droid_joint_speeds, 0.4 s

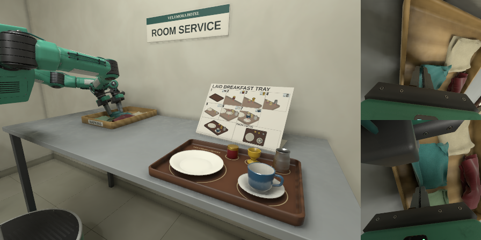R joints 82 0 -106 68 -107 89 -109, 647 19 36, 15 -35 -92, -1 -93 36, 2. L joints 71 9 -76 45 -92 75 31, 752 21 34, -5 -36 -93, 0 -93 36, 9. Torso joints 663. Base. Camera -244 -1110 335, 83 49 -25, 51 -86 0

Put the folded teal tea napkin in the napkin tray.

[-0.02, -0.05, -0.01, -0.06, 0.00, -0.01, -0.01, 1.00, -0.01, 0.03, 0.00, 0.01, 0.00, -0.01, -0.02, 0.96, 0.000, 0.000, 0.000, 0.000]
